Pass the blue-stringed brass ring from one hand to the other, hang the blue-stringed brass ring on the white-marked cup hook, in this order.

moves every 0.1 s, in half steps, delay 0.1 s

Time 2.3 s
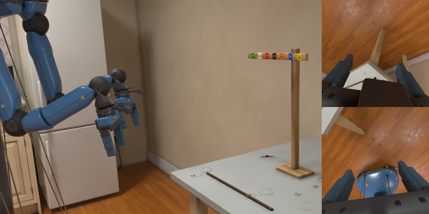C511 R453594554516599501478505403094e368562554 L458593634518595476546513588094e373564659

hold
B502500499
B506500498
B511501496
B516501493
B521502490
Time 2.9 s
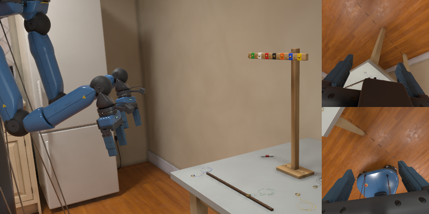C511 R455593553516599501477505403094e370562553 L461593633518595476547513587094e375564658

B526502489
B530502488
B532502487
B534502485
B535502485
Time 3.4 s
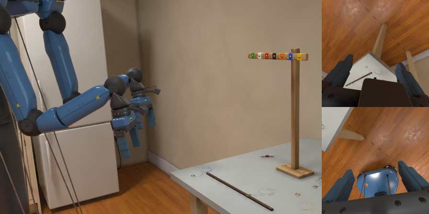C511 R469594546516599500473505404094e383562551 L479593626517595475551514585094e392564656

B536502485
B535502485
B534502485
B531502487
B528502488
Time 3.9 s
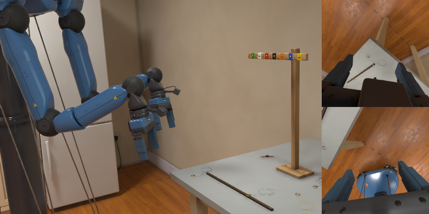C511 R485594537516599500467505406094e399562547 L499594616515595474556514582094e414564651

B524501490
B520501491
B515501494
B509501496
hold
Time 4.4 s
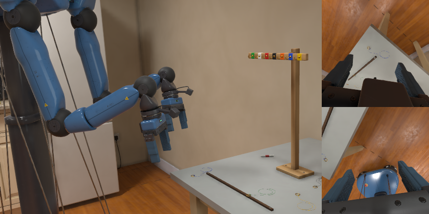C511 R494594532516599499464505407094e409562544 L510594610514595474558514580094e428564647

hold
hold
hold
hold
hold
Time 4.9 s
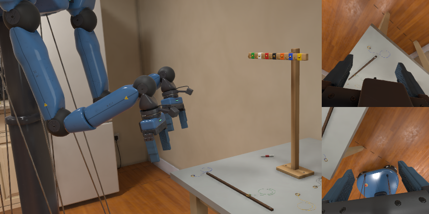C511 R493593532516599499464505407094e409562544 L510593610515595473558513580094e429564647

hold
hold
hold
L502502498502506496460
L506508494505512492460
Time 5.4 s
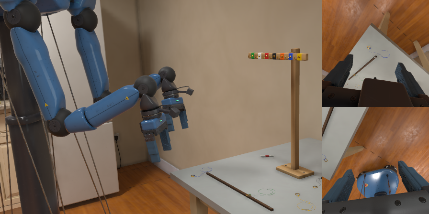C511 R493594532516599499464505407094e409562543 L510594610515595473559513580094e429564647

L511518487511520485460
L519524483517530477500
L522528476518538473460
L524530472518544471470
L526532470520548471500
